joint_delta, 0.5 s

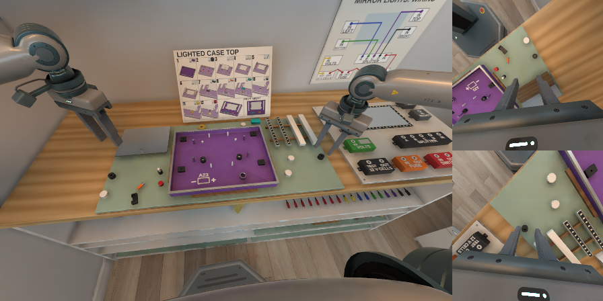R joints 108 72 -118 117 -90 77 -84, 493 -433 72, 0 1 -100, 80 61 1, 40. L joints 100 52 -93 112 97 -92 32, 554 283 173, 0 0 -100, 47 88 0, 50. Torso joints 653. Base. Camera 130 -13 573, 63 -10 -77, -15 -99 0

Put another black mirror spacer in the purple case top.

R445502487482457452490500 B500500500
